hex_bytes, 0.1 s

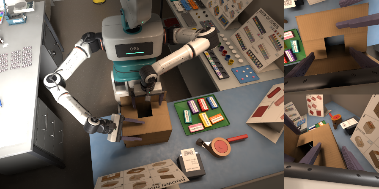R -22 893 348, 83 55 11, -16 42 -89, 76. L 16 849 482, 0 100 0, -99 0 -13, 128. Base. Camera 1086, -1 84 54, 100 1 0

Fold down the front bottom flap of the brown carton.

8007FA7FF80080080068C7BA8026F2800800800000800800800
